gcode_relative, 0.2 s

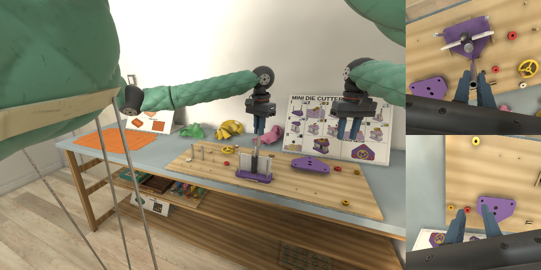R 687 -567 191, 0 0 -100, -31 95 0, 30. L 681 -275 180, 0 0 -100, 53 85 0, 13. Base. Camera -77 -389 458, 84 41 -36, 42 -91 -5

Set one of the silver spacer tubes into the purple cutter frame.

T2 G91 G1 X0.4 Y0.1 Z-16.8 A0.0 B0.0 C0.0 S0.0
